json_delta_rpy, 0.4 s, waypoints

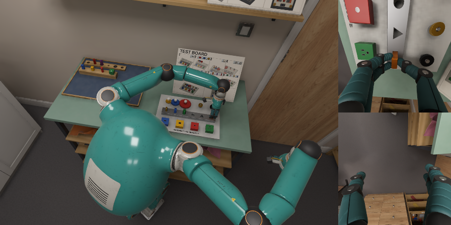R 272 -555 1013, 0 0 -100, 89 46 0, 126, tips 0 -75 146, 12 74 147, -12 74 147. L 498 -161 871, -3 -2 -100, 88 48 -4, 7, tips 0 12 145, 12 -12 147, -12 -12 147. Base. Camera -256 -343 1824, 50 33 -80, 60 -79 5

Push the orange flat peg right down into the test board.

{"right": {"position": {"x": 0.2, "y": 0.0, "z": 0.2}, "index": {"index_x": 0.0, "index_y": -0.1, "index_z": 0.0}, "middle": {"middle_x": 0.0, "middle_y": -0.1, "middle_z": 0.0}}, "left": {"position": {"x": -0.1, "y": -0.1, "z": -13.1}, "grip": 0.00, "thumb": {"thumb_x": 0.0, "thumb_y": -13.1, "thumb_z": -6.3}, "index": {"index_x": 0.0, "index_y": 10.2, "index_z": -4.4}, "middle": {"middle_x": 0.0, "middle_y": 10.1, "middle_z": -4.4}}}
